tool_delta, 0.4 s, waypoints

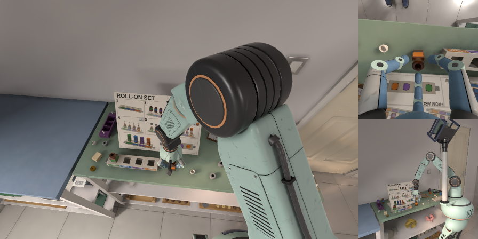R -32 693 297, 1 100 -1, -85 1 53, 46, tips 0 -31 147, 27 16 146, -26 15 146. Base. Camera 1562, 0 78 62, 100 0 0

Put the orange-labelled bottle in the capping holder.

R500500503500500500492t500505500i496498500m503498500 B500500500
